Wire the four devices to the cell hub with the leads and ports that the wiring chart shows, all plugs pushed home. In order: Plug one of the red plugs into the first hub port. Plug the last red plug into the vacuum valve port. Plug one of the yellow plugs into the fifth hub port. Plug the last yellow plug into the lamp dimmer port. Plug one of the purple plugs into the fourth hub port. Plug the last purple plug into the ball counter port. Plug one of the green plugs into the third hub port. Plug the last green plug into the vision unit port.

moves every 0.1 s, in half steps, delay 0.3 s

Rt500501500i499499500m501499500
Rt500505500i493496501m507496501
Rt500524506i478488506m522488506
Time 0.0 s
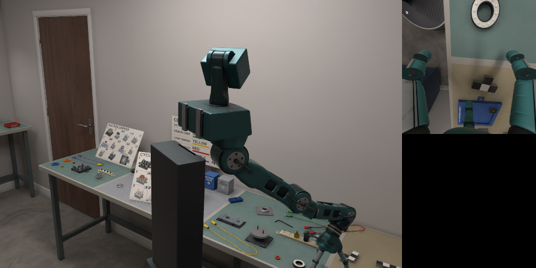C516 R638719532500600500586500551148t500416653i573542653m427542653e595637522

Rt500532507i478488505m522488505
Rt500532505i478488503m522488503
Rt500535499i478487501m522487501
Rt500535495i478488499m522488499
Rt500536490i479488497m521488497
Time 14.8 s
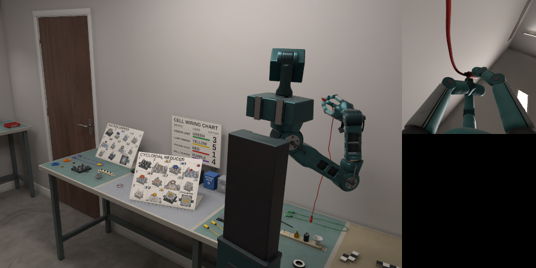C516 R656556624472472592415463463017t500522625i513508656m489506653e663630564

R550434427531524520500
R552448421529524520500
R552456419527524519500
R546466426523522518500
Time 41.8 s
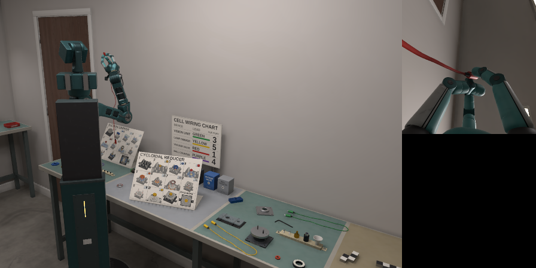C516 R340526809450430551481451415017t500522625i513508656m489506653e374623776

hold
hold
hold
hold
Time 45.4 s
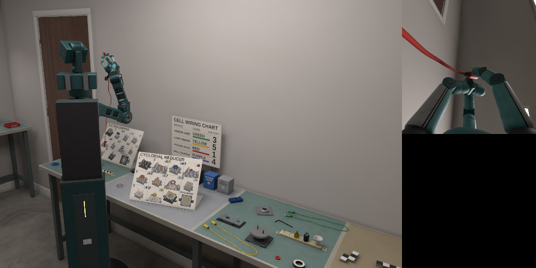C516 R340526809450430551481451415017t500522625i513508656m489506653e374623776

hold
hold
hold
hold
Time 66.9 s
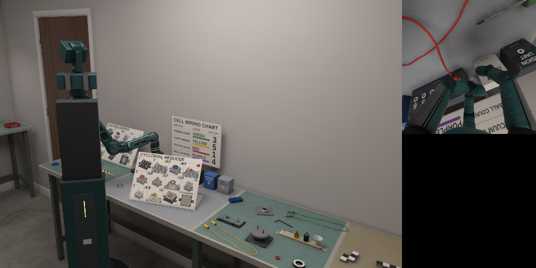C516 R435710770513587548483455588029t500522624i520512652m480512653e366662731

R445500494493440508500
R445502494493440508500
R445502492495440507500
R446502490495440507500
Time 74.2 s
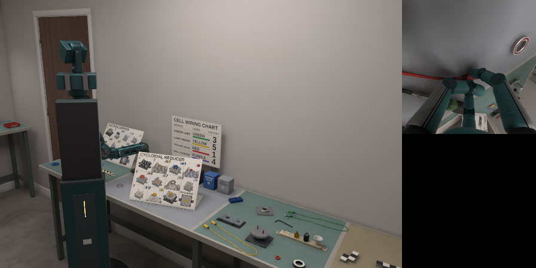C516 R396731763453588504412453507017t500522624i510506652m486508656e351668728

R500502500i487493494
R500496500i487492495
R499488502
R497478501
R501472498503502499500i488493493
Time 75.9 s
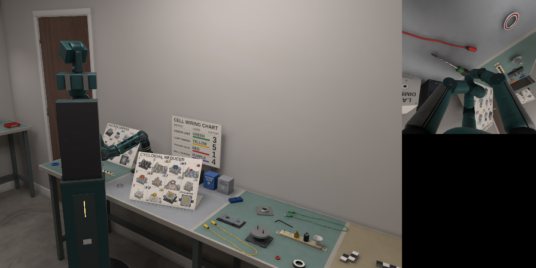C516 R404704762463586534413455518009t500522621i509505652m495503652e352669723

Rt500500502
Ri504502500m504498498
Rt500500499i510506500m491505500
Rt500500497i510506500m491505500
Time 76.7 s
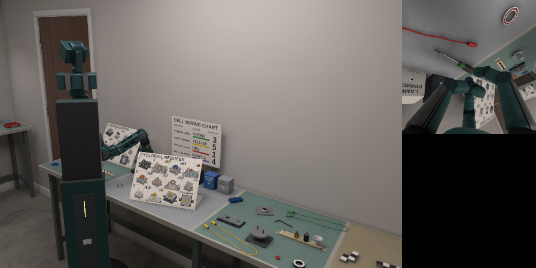C516 R404702762464586537413455520022t500522620i518511652m488507651e353669723

hold
Rt500500502
Rt500500502
Rt500499502
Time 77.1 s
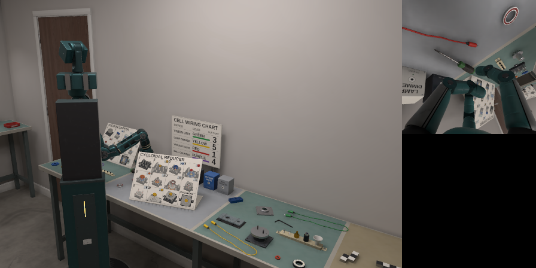C516 R404702762464586537413455520029t500522624i520512652m480512652e353669723

Rt500499502
hold
Rt500500501
R497506501499498502500
R494512504494494504500
R486526508488488508500
R479540509482482512500
R475550510480478514500
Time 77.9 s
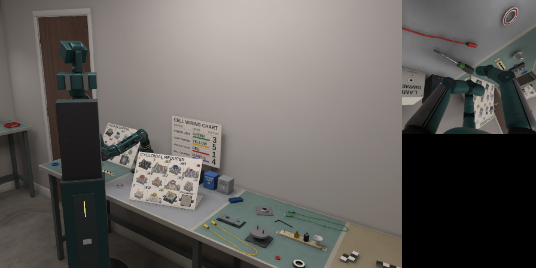C516 R404703762462586535413454519029t500522625i520512652m480512652e353669723

R471552508479478515500
R472544506482482514500
R480530503487488510500
R489516500494494504500
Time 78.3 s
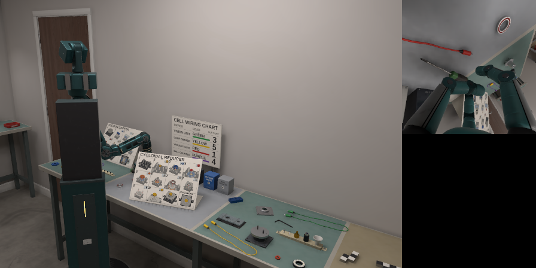C516 R398713764449585516416447513029t500522625i520512652m480512652e355667727

hold
hold
R500500500500500500500
R500500500
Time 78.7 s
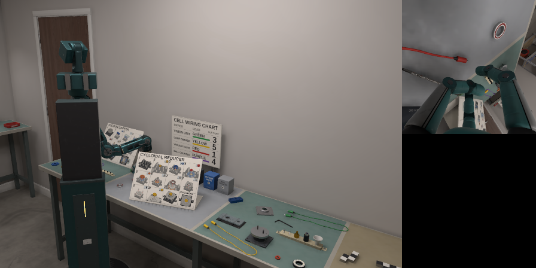C516 R395717764445583508418444511029t500522625i520512652m480512652e356667729

hold
R500508500
R500518500
R501536498
R501550498
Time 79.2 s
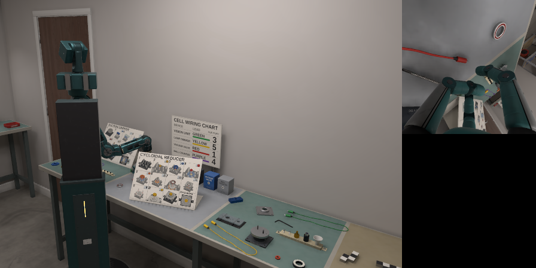C516 R395718764444583508418444511029t500522625i520512652m480512652e356667729

R501554498
R500548500
R500532500
R500518500
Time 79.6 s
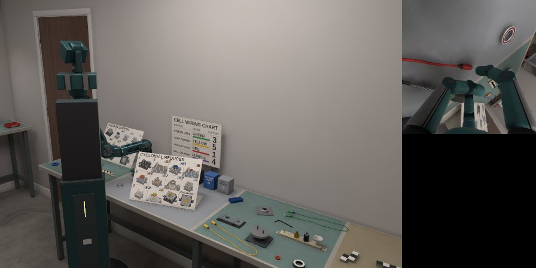C516 R395727764444582508418443511029t500522625i520512652m480512652e356667729

R500508500
hold
R500502500498500499500
R500500500
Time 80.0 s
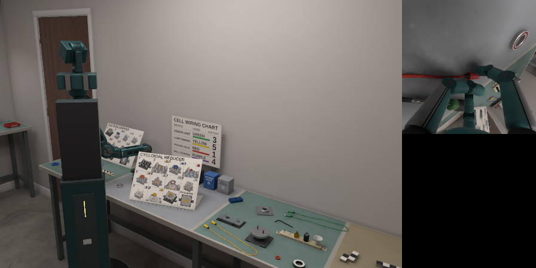C516 R396732764444583508418444511029t500522625i520512652m480512652e356667729

Ri497498500m503498500
Ri491495501m509495501
Ri491495501m509495501
Ri491495500m510494500
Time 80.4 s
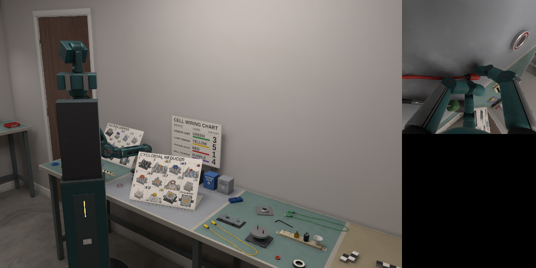C516 R396732764445583507418444512029t500522625i520512652m480511652e356667729

Ri493496499m511493498
Ri493496498m513492496
Ri490494496
Ri488493494m513493495
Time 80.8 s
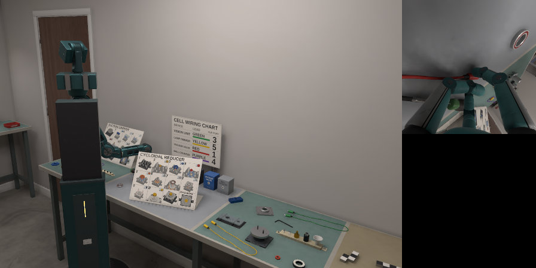C516 R396731764445583508418444511019t500522625i512507654m485509655e356667729

Ri486492493
Ri485492491
Ri485492491
Ri486492491
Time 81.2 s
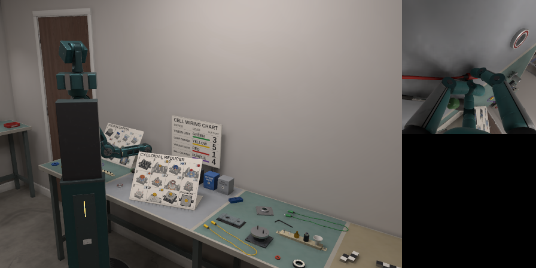C516 R396731764445583508418444511017t500522625i510506654m486508656e356667729

hold
Ri488493491
hold
R496504499
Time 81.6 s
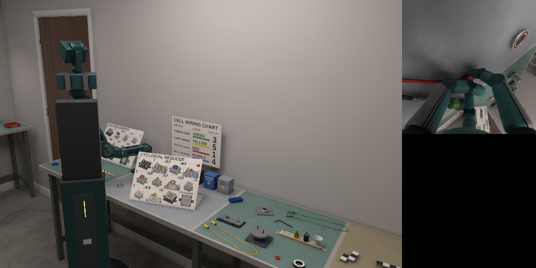C516 R396731764445583508418444511016t500522625i509505653m485509657e356667729

hold
R496502499i488493493
hold
R496500499
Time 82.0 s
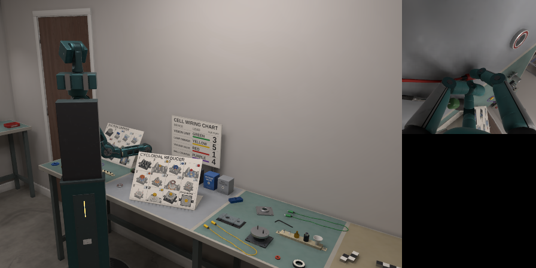C516 R396731764445583508418444511017t500522625i509505652m485509657e356667729

hold
R498498499
hold
R500496500
hold
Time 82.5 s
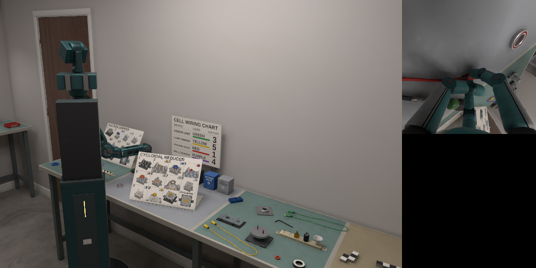C516 R395731764445583507418444512017t500522625i509505652m485508657e356667729

R500496500
hold
hold
hold
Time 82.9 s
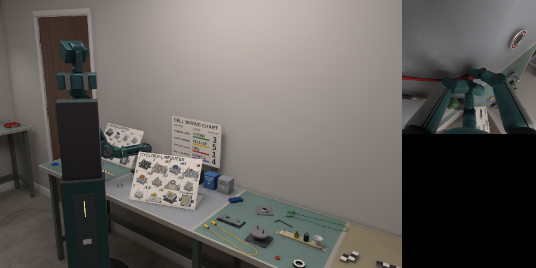C516 R395730764445583507418444512017t500522625i509505652m485508657e356667729

hold
R500492500
R500486500
R500480500
R501478498498498499500
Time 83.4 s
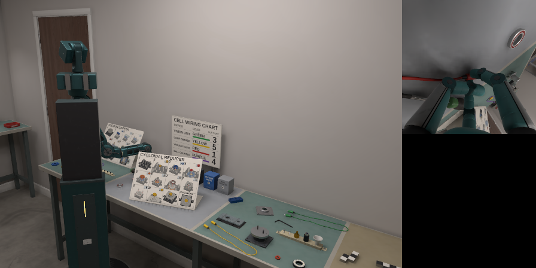C516 R395730764445583507418444512017t500522625i509505652m485508657e356667729

R506478500490492498500
R515478501480484497500
R520472503470476495500
R524462505464472495500
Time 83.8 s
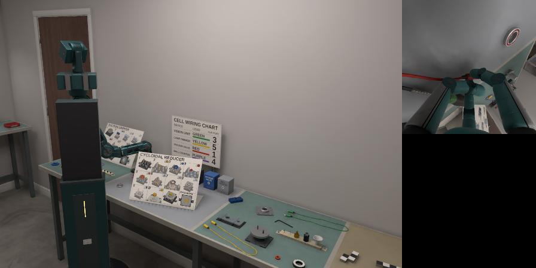C516 R396726763445583506417445512017t500522625i509505652m485508657e356667730

R523452507460472493500
R523446507456472492500
R517442506456472492500
R512440509458474492500
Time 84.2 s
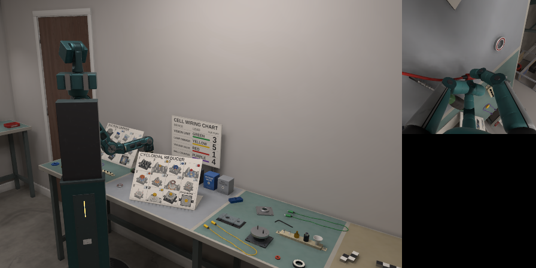C516 R400719763449583477414450509016t500522625i509505652m485508657e362661740

R508448507462478494500
R504458506470482495500
R501476503482490497500
hold
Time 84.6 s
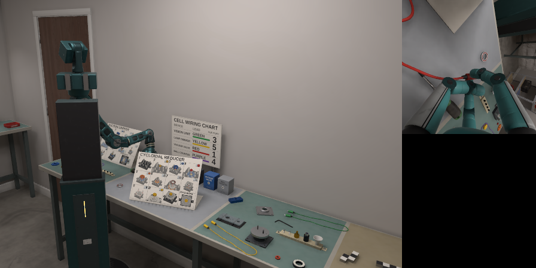C516 R404706764462574444410458506017t500522625i509505652m485508657e364655751

R500498500
hold
R502500501502502501500
R510500497509514499500
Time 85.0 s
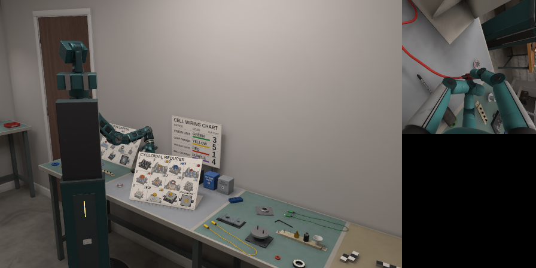C516 R405702764467567434409460505016t500522625i509505652m485508657e364654754

R519498495516528498500
R531494493526538495500
R542490492531546493500
R549486495534554490500
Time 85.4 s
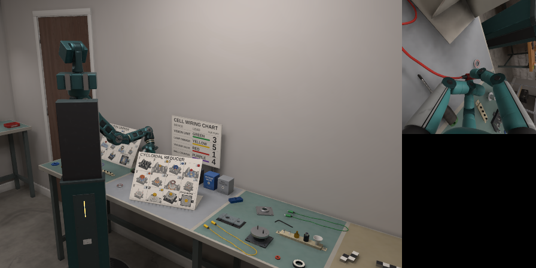C516 R406702764463570439409460510017t500522625i509505652m485508657e366653753

R556484500537558488500
R557480507536558484500
R559474514535560481500
R562470517534562479500
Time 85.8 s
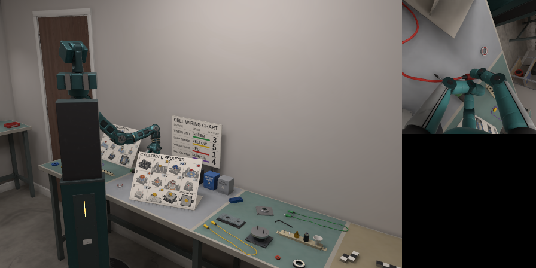C516 R414700764452583472414461532017t500522625i509505652m485508657e375651746

R566466519530564477500
R571462517526566476500
R573460511523566473500
R576458504520568471500
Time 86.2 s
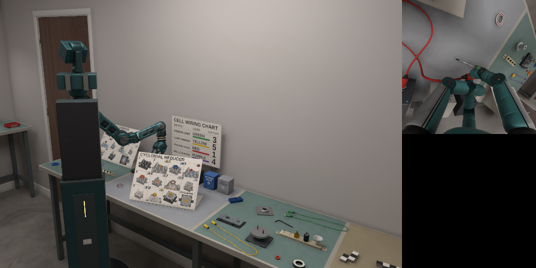C516 R428695768461591515429460558017t500522625i509505652m485508657e381649740

R576458497516568470500
R579458490510568468500
R577462483507566466500
R574466475503564465500
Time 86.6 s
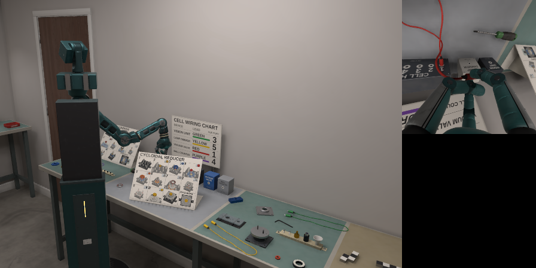C516 R444686770494591541455461580017t500522625i509505652m486508657e383649736

R569470471499560463500
R563476469493556463500
R558480467489550462500
R553484463487544463500
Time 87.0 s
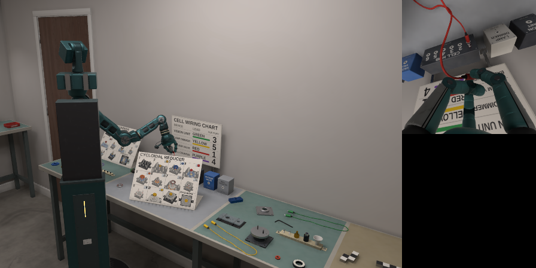C516 R462678766536585538488464593016t500522625i509505652m486508657e383649737

R546488458482538463500
R540490453477530465500
R532496450472524468500
R526502450470518473500
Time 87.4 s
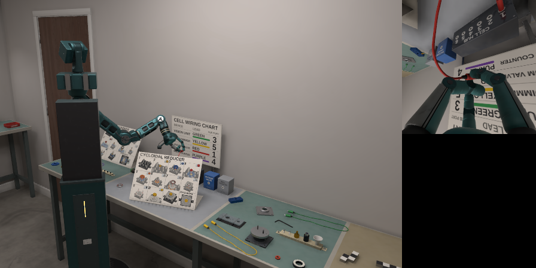C516 R475674757567573513512472595017t500522625i509505652m486508657e382648740

R520506454469512480500
R513506462471506487500
R507506471473504492500
R503504482484502496500
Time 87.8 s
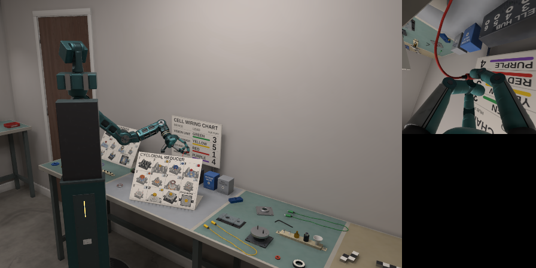C516 R482673746581557488523488597016t500522625i509505652m486508657e381649741

R500502494494500498500
hold
hold
hold
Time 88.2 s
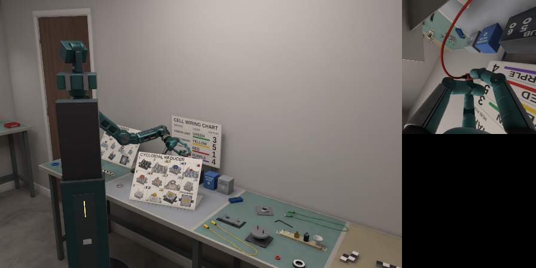C516 R483674741584550478525501597017t500522625i509505652m486508657e381649741

R499500502 B501500499
hold
B501500498
R499500502 B501500496
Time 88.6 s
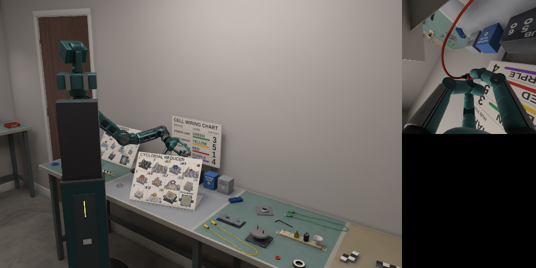C516 R483674741584550478525501597017t500522625i509505652m486508657e381649741

R499500502 B502500494
R499498504500498500500 B502500493
R497498507 B502500493
R496500511500498500500 B502500492
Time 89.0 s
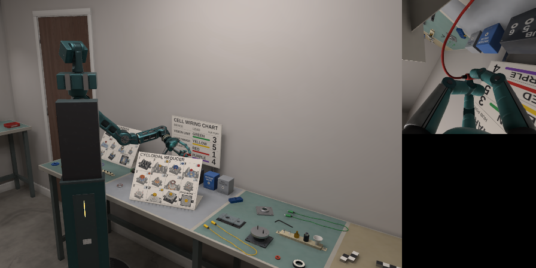C516 R484674740584550477526501597016t500522625i509505652m486508657e381649741

R496500511500496500500 B503500491
R496500511 B503500489
R495500513500496500500 B503500488
R494500515500496500500 B503500487
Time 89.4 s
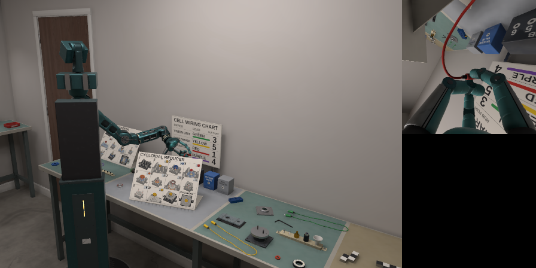C516 R484674739584550477526501596017t500522625i509505652m486508657e381649741

R494500517500494500500 B504500486
R493500519500494500500 B504500485
R492500521500494500500 B504500485
R491500522500494500500 B504500484
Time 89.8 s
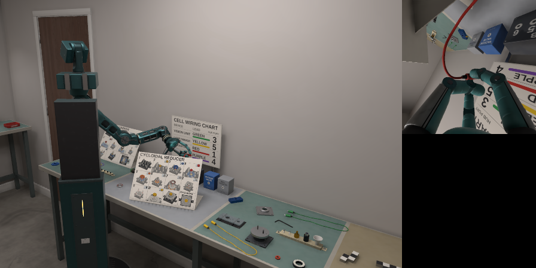C516 R484674738583550476527501596016t500522625i509505652m486508657e381650741

R491500522500494500500 B505500482
R493500525500494500500 B505500481
R493500525500494500500 B505500481
R491500529500492500500 B505500481
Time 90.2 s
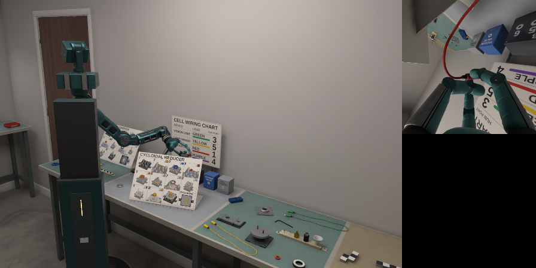C516 R484674737583550476527501596017t500522625i509505652m486508657e381652742

R488500530500492500500 B506500479
R488498530500492500500 B506500478
R488500530500492500500 B506500478
R490500532500490500500 B506500478
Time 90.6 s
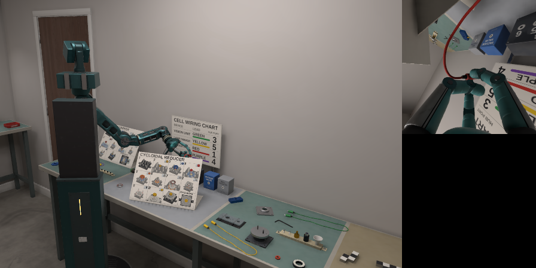C516 R484674736583550475528501596016t500522625i509505652m486508657e381653743

R490500532500490500500 B506500477
R489500534500492500500 B506500476
R488500536500492500500 B507500475
R489500534500490500500 B507500475
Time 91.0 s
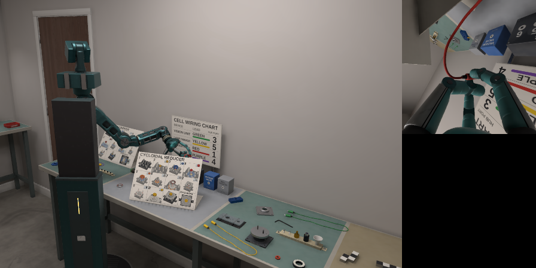C516 R484674736583550475528501596016t500522625i509505652m486508657e381655743

R488500536500490500500 B507500475
R487500540500490500500 B507500475
R487498538501490498500 B507500475
R487500538500490500500 B506500475
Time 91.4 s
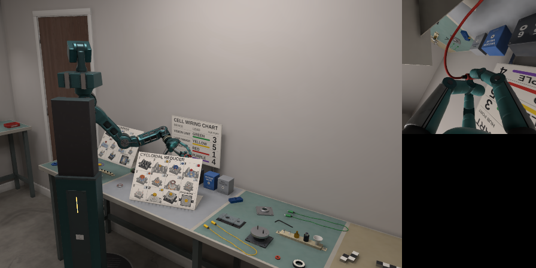C516 R484674735583550474529502596017t500522625i509505652m486508657e381656745

R487500538500490500500 B506500474
R487500538500488500500 B507500473
R487500538500490500500 B507500474
R487500540500490500500 B507500474
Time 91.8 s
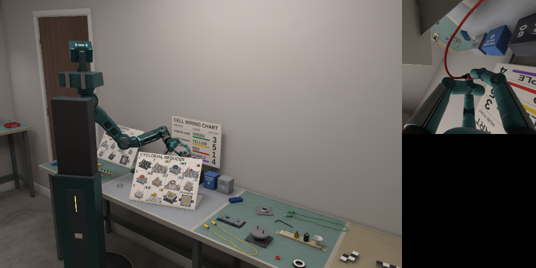C516 R484674735583550474529501596016t500522625i509505652m486508657e380658746

R488498542500490500500 B507500475
R487500540500488500500 B507500474
R487500540500490500500 B507500475
R487500538500490500500 B507500475
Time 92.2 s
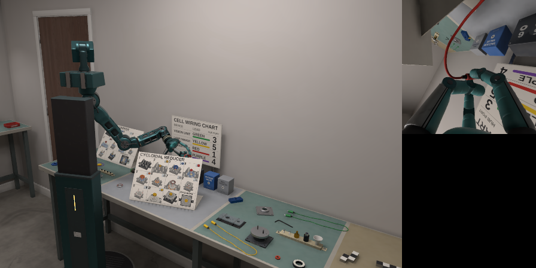C516 R484674735583550474529501596017t500522625i509505652m486508657e380659747

R489500539500490500500 B506500476
R487502540500490500500 B506500476
R487500538500490500500 B506500476
R488498536500490500500 B506500476
